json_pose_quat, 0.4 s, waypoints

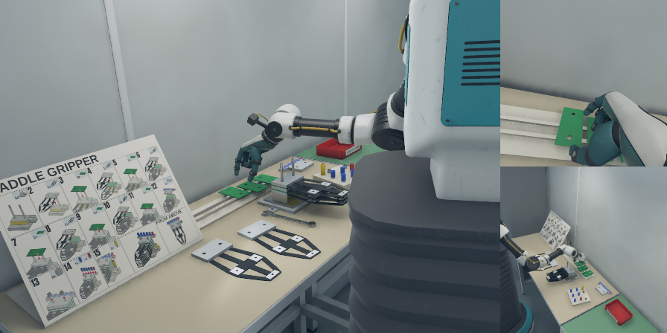R 508 -515 930, 23 31 -92, 79 -62 -1, 35, tips 15 17 125, 15 90 126, 7 44 74, -10 40 66, -22 39 59. Base. Camera 94 679 1394, 30 -90 -33, -95 -29 -7
{"arm": {"position": [0.508, -0.515, 0.930], "rotation": [0.091, -0.882, -0.428, -0.176], "gripper": 0.035, "thumb": [0.015, 0.017, 0.125], "index": [0.015, 0.090, 0.126], "middle": [0.007, 0.044, 0.074], "ring": [-0.010, 0.040, 0.066], "little": [-0.022, 0.039, 0.059]}, "base": [0.000, 0.000, 0.000]}

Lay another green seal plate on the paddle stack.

{"arm": {"position": [0.544, -0.520, 0.902], "rotation": [0.116, -0.824, -0.524, -0.181], "gripper": 0.071, "thumb": [0.015, -0.012, 0.123], "index": [0.015, 0.105, 0.124], "little": [-0.021, 0.039, 0.059]}, "base": [0.000, 0.000, -0.001]}
